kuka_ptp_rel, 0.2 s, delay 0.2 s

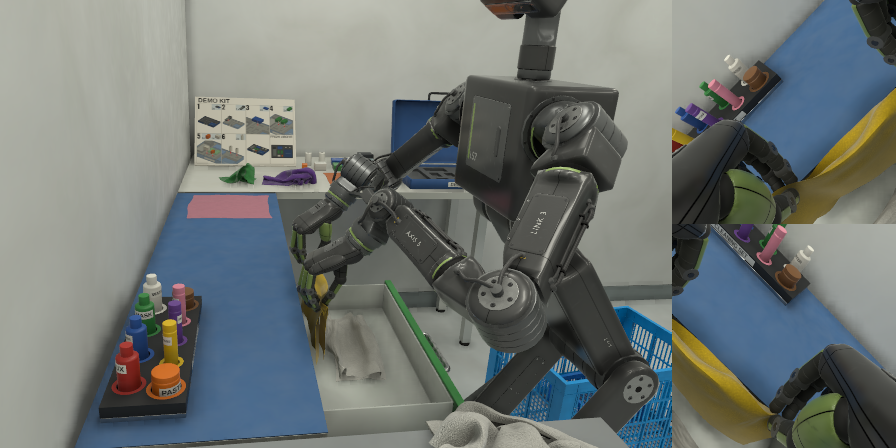R joints 33 37 -55 125 19 -85 53, 421 -104 859, 2 1 -100, 98 19 2, 0, tips 15 39 123, 20 54 125, 4 54 125, -13 50 122, -27 51 109. L joints 40 35 -66 123 17 -83 60, 422 73 853, 5 -1 -100, -97 22 -5, 1, tips 16 -41 122, 20 -56 124, 4 -57 125, -13 -54 121, -28 -55 109. Torso joints 431. Base. Camera 576 995 1321, -18 -93 -32, -98 17 5

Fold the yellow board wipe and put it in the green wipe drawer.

R: PTP_REL {A1 -1.71, A2 0.61, A3 -0.78, A4 0.94, A5 -1.80, A6 0.57, A7 0.87}
L: PTP_REL {A1 -1.13, A2 0.42, A3 -1.53, A4 0.61, A5 -1.97, A6 0.46, A7 1.35}
L: GRIP(0.0)
